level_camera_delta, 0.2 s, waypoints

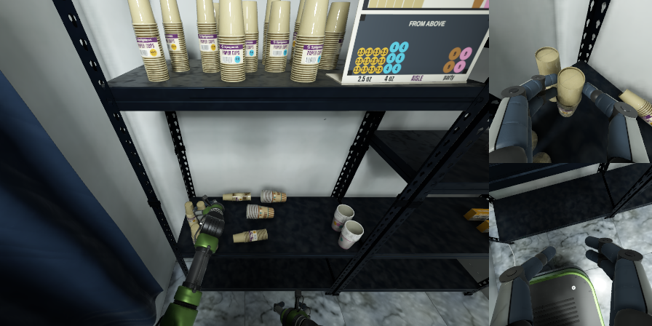R 172 845 214, 12 84 52, 98 -3 -18, 44, tips 0 -31 145, 12 30 146, -12 31 146. L -205 724 576, -61 52 60, 70 -1 72, 34, tips 0 26 145, 12 -25 146, -12 -26 146. Base. Head 0 38. Camera 1437, 0 62 79, 100 0 0

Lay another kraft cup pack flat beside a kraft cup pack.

R500500500500500500501t500500500i500499500m500500500 L500502500500500500487t500501500i500499500m500499500
